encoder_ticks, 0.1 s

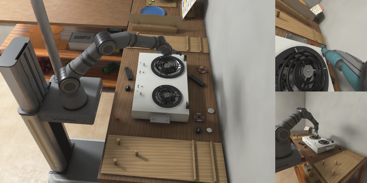R joints -24 43 7 72 12 30 -26, 564 320 131, 0 0 -100, 70 71 0, 24, tips 51 83 65, 20 115 88, 4 123 92. Torso joints 569. Base. Camera 481 -846 1140, -6 67 -74, 100 9 0
1780,2537,2130,2868,2182,2393,1748,24,51,83,65,20,115,88,4,123,92,569,0,0,2048

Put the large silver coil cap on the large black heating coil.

1781,2537,2130,2868,2183,2393,1748,22,48,88,61,22,119,83,4,128,86,569,0,0,2048
